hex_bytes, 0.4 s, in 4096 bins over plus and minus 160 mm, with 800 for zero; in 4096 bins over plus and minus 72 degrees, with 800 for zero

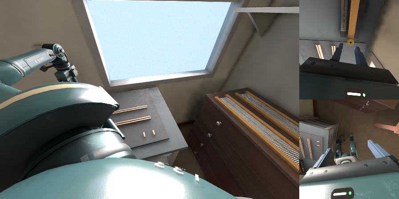R 364 79 56, 0 100 0, 68 0 -73, 110. L -453 353 503, -1 100 0, -9 0 100, 37. Base. Head 47 42. Camera 550, 0 67 74, 100 0 0

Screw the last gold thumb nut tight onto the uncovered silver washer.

8008008008008008000007AA51C6097FA802662752800800800800800
